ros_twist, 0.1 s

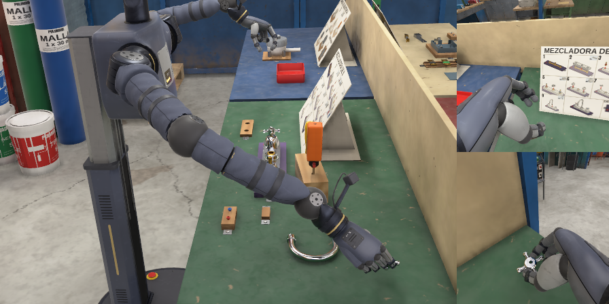R 709 -540 51, 55 33 -77, 51 -86 0, 9, tips 15 31 124, 16 64 125, 6 45 63, -10 42 56, -22 42 51. L 403 458 283, 24 -44 -87, -88 -48 0, 38, tips 15 -21 124, 23 -74 125, 6 -73 126, -10 -41 66, -21 -39 60. Base. Camera 498 -1589 838, -11 89 -43, 99 10 -6

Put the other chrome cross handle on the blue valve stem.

right_twist: {linear: {x: -0.101, y: 0.159, z: 0.029}, angular: {x: 0.02, y: 0.04, z: 0.07}}
right_gripper: {position: 0.000}
right_thumb: {thumb_x: 0.000, thumb_y: 0.000, thumb_z: 0.000}
right_index: {index_x: 0.000, index_y: 0.000, index_z: 0.000}
right_middle: {middle_x: 0.000, middle_y: 0.000, middle_z: 0.000}
right_ring: {ring_x: 0.000, ring_y: 0.000, ring_z: 0.000}
right_little: {little_x: 0.000, little_y: 0.000, little_z: 0.000}
left_twist: {linear: {x: 0.000, y: 0.000, z: 0.000}, angular: {x: 0.00, y: 0.00, z: 0.00}}
left_gripper: {position: 0.038}
left_thumb: {thumb_x: 0.000, thumb_y: 0.000, thumb_z: 0.000}
left_index: {index_x: 0.000, index_y: 0.000, index_z: 0.000}
left_middle: {middle_x: 0.000, middle_y: 0.000, middle_z: 0.000}
left_ring: {ring_x: 0.000, ring_y: 0.000, ring_z: 0.000}
left_little: {little_x: 0.000, little_y: 0.000, little_z: 0.000}
cmd_vel: {linear: {x: 0.000, y: 0.000}, angular: {z: 0.00}}
